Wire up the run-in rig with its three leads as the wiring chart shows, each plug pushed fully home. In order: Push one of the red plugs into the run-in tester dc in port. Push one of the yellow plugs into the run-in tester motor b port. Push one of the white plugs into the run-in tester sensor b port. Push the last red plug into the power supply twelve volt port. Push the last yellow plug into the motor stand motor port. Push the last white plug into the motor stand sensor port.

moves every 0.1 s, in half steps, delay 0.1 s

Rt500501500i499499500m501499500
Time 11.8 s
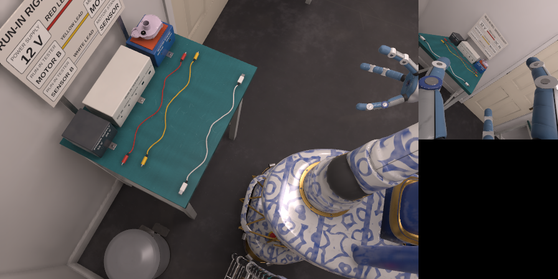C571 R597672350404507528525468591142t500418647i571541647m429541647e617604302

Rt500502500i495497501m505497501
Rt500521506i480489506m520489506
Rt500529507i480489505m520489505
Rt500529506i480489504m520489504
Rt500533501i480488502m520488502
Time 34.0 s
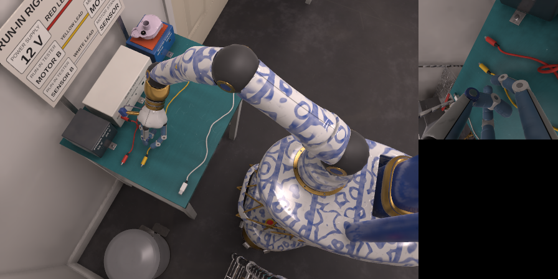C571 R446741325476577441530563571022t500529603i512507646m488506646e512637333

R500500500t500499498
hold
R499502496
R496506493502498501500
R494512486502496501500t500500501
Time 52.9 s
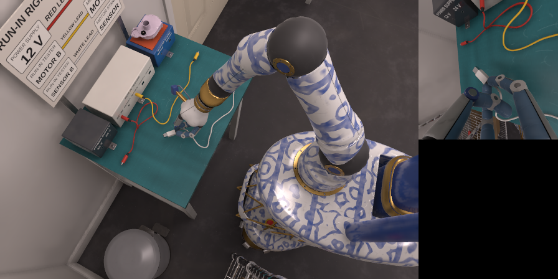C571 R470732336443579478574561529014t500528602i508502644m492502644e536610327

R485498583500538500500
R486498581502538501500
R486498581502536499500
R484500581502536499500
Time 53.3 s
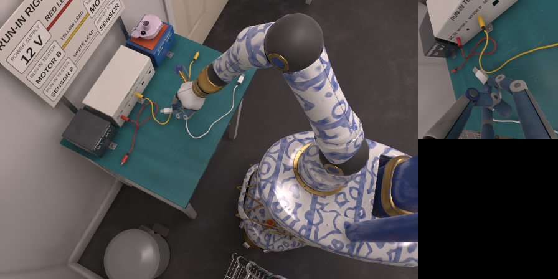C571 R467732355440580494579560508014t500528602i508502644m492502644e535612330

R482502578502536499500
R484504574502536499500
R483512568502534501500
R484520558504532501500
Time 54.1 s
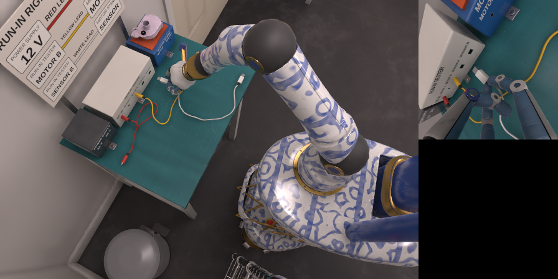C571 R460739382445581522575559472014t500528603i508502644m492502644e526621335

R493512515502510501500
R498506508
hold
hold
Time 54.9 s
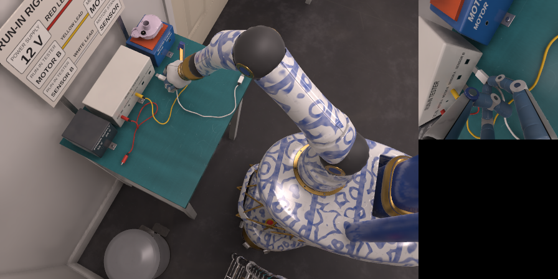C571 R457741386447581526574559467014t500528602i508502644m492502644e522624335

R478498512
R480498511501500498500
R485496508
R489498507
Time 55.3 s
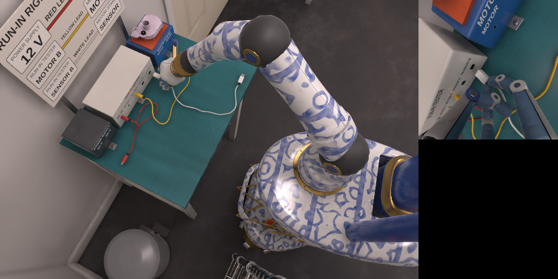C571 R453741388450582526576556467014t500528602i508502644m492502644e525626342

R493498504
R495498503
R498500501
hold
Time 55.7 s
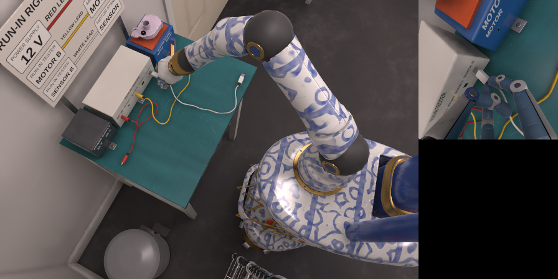C571 R451741389450582526576557467015t500528602i508503644m492503644e528627346

hold
hold
R498498501
R493498504
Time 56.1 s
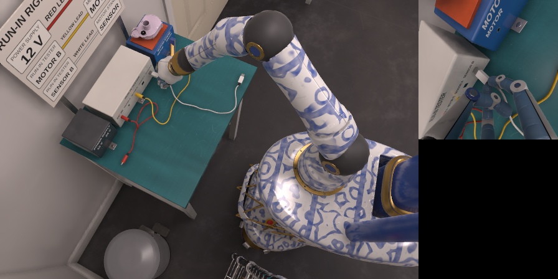C571 R451741389450582526576557467015t500528603i508503644m492503644e527627346

R488498505
R485496508
R483494509499500502500
R482494511
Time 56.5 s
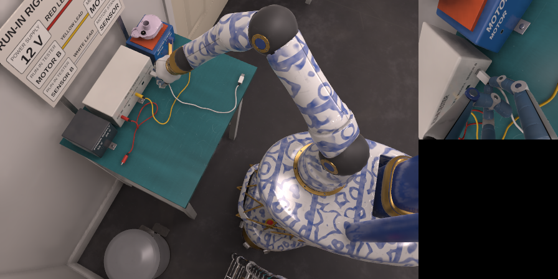C571 R449740389450583526576556467017t500528602i508506645m492506645e530628350

R480494511t500500499m512494493e517518532
R478496510t500501500i489491493e513518527
R478496510t500500501m511490492e504514516
R483498507
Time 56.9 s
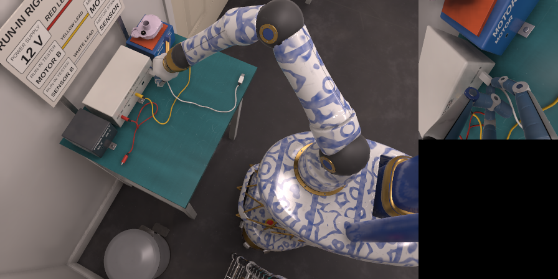C571 R447740390450583525576556467021t500529602i508510645m491510646e534631356

Ri488490493m512491493
Rt500500498m512491493
R490500505
R493502504
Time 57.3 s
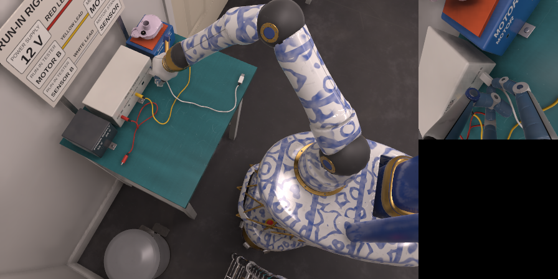C571 R447739391450583525576556467022t500528602i508511646m491512646e534632357

R500506500
R505508497
R505506497
R505504497t500500501
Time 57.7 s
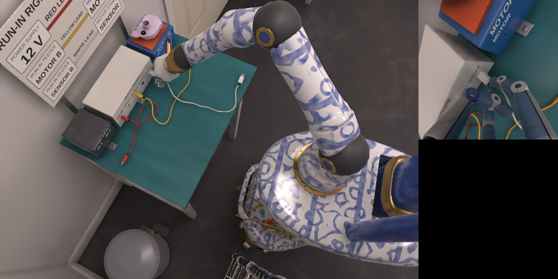C571 R448740390449582526575557467017t500529601i508505645m491506645e532630354

Ri488496493m511498494
Ri489498494m511500495
Ri488499494
Rt500500499
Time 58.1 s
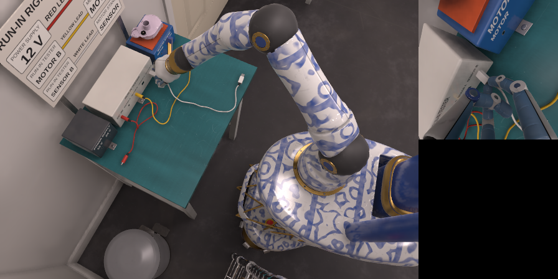C571 R449741390449582526575557467015t500528602i508503645m492504644e530629351

Rt500499498i505503499m494503499
Ri508505499m492505499
hold
Rt500500501i507504501m494504501
Ri500500502m500500502
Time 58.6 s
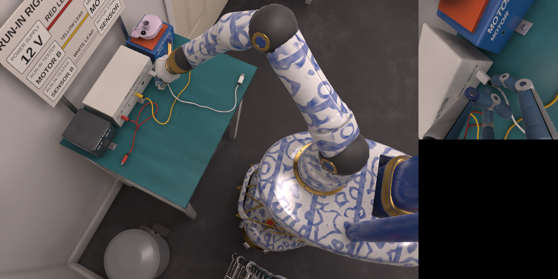C571 R449741390449582526575557467025t500528600i514507643m485508643e530629351

Ri497499502m503499502
Rt500501501i496498502m504498502
Ri497499501
Rt500500501m502499501
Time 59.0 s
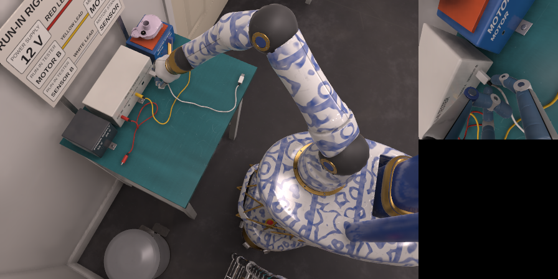C571 R449741390449582526575557467023t500528602i513507646m487507646e530629351

hold
hold
R502492499
R505484497
R512474495t500500499
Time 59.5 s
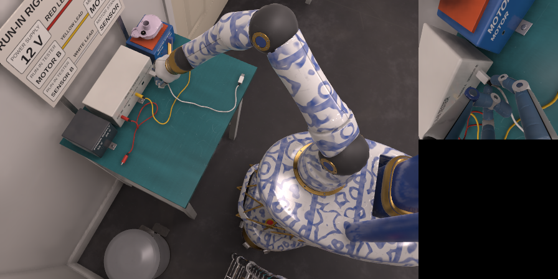C571 R449740390449582526575557467021t500528602i512507646m488507647e531629351

R517464491
R529456486t500501500
R537452482t500500501
R537454480
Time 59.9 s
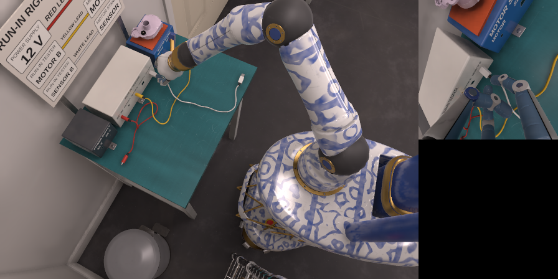C571 R453733388449582526575557467021t500528602i512507646m488507647e537623351

R536462479
R527474485
R519484491t500500498
hold
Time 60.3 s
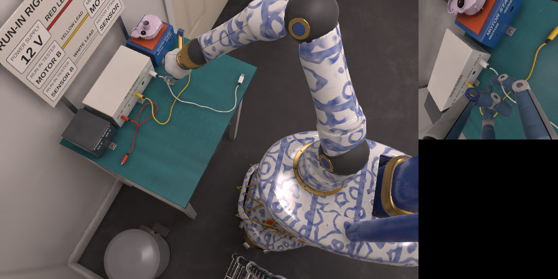C571 R460724384449582526575557467021t500528603i512507646m488507647e546615347

hold
R501502498
R501500498t500500501
hold
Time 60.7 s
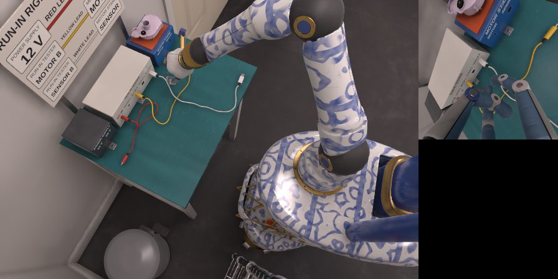C571 R461724384449582526575557467021t500528601i512507646m488507647e547615347

R500500500498504499500t500500502
R498500501495510503500t500500501
R494502500490516505500
R490502499484526506500
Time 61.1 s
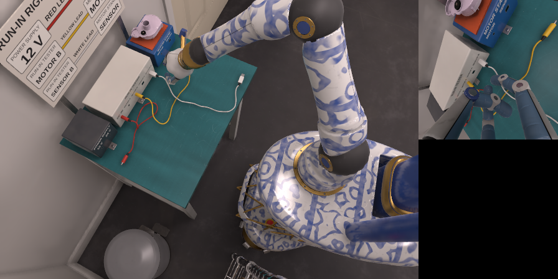C571 R461724384450582526573557462021t500528602i512507646m488507647e547615347

R487504500479536508500t500500499e496512513
R485506500474544511500t500500498
R482508497469552512500
R481508494462562514500e485514508
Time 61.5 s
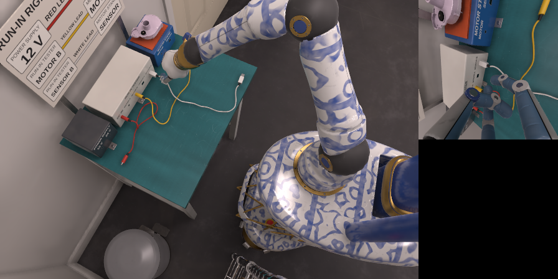C571 R458725384452584526554552434021t500528601i512507646m488507647e545617349

R478510491458570514500t500500501e486516512
R478512489454576515500e484520512
R476514484452582515500t500500502e481520509
R475516478447588515500e480522511
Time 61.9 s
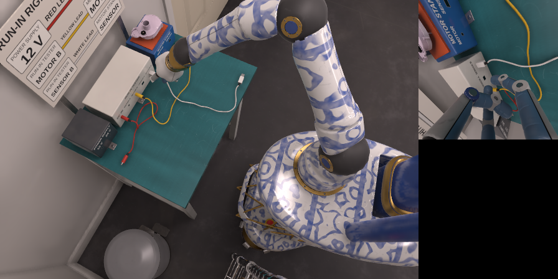C571 R454728382456587523505528404021t500528601i512507646m488507647e542620351

R475516473443594514500e478524510
R474518469442600512500e478526510
R474518461439602509500t500500498e478528510
R474516455438604506500e476528509
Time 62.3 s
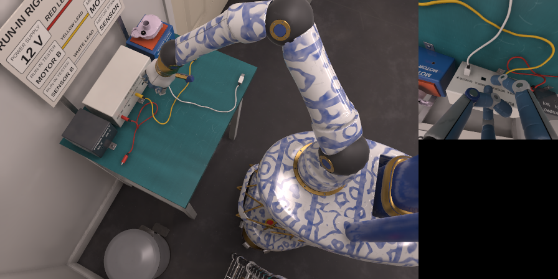C571 R448731375461591515438486423021t500528603i512507646m488507647e537625353

R473516452437606502500e476530509
R473514446436606497500e476530509
R474512442437604493500e479530508
R474508440438602490500t500500501e481530507
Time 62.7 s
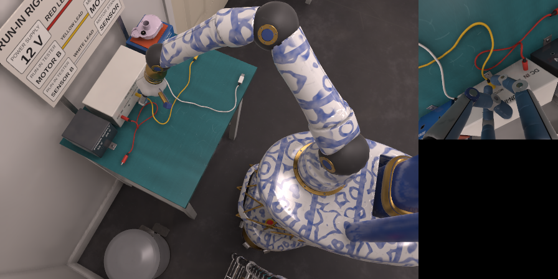C571 R442735363468595499405468501021t500528601i512507646m488507647e532631355

R474504436438600485500t500500502e481530507
R476502436441594482500e481530507
R477498437442590478500e482530505
R477494439445584475500e482528503
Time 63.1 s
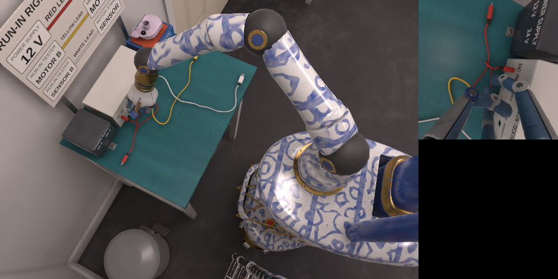C571 R437735349471593478432496573021t500528603i512507646m488507647e527638356

R478490441448576472500t500500498e484528504
R481488446450570472500e484526504
R483488451454562471500e487524502
R484488456460552473500e487522502
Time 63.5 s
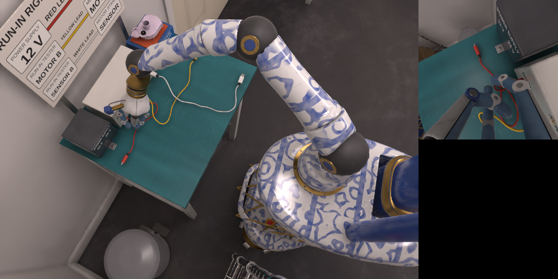C571 R433733336473587459484538591021t500528601i512507646m488507647e524643356

R484486462466544475500e491518502
R489488467470538476500t500500501e489518501
R491490474475530480500t500500502e494514500
R493490481481522486500e496510501
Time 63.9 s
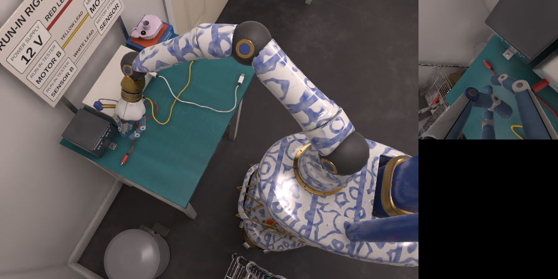C571 R430730328474581447521559578021t500528601i512507646m488507647e521647356

R495494488488514490500
R498496493493508496500
Rt500500498
hold
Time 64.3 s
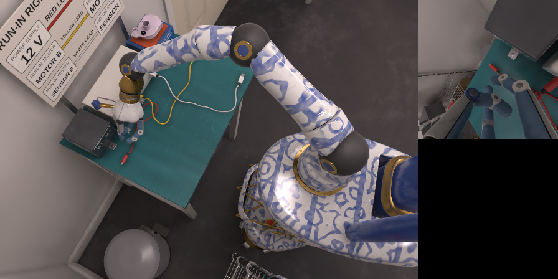C571 R429729325474578443532563571021t500528603i512507646m488507647e520648356

hold
hold
R500508500
R500520500t500500501
R499536498501498498500t500500502
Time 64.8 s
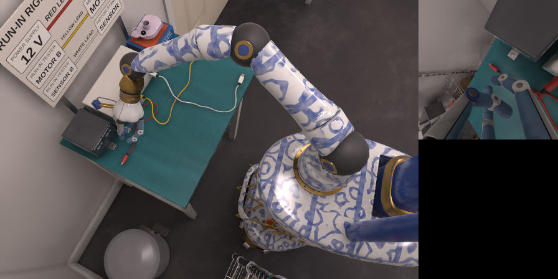C571 R429730325474578443532563571021t500528601i512507646m488507647e520649356

R497548497
R494554492
R493554488
R491546481500498500500t500500498
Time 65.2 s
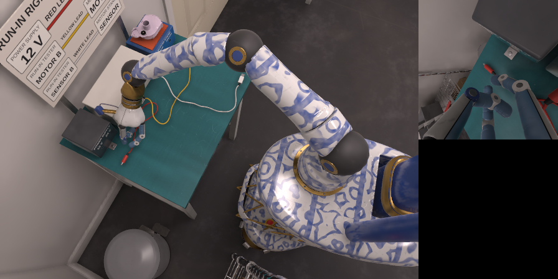C571 R428739325475578443532563571021t500528603i512507646m488507647e517655356

R491536476
R492526479
R493518483
R497516491t500500501
